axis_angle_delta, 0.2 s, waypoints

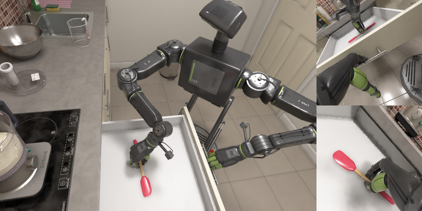R 547 -48 766, 0 0 -100, 87 -50 0, 9, tips 15 32 124, 21 57 126, 4 55 125, -13 52 122, -28 53 109. L 318 230 781, -11 -13 -99, -70 71 -1, 96, tips 15 12 123, 21 -106 124, 4 -106 125, -13 -106 122, -28 -104 102. Camera 856 201 1585, -59 -35 -73, -57 82 7

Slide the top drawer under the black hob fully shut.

right position: -0.1 0.1 -0.2; rotation: -0.41 0.88 0.25 0.3; gripper: 1.4; thumb: 0.0 -0.3 0.0; index: 0.0 0.3 0.0; middle: 0.0 0.4 0.0; ring: 0.0 0.3 0.0; little: 0.0 0.4 0.0
left position: -0.5 0.5 -0.4; rotation: 0.62 0.79 -0.01 0.7; gripper: 8.8; thumb: 0.0 0.0 0.0; index: -0.1 2.2 0.5; ring: 0.0 -0.1 0.0; little: 0.0 0.0 0.0
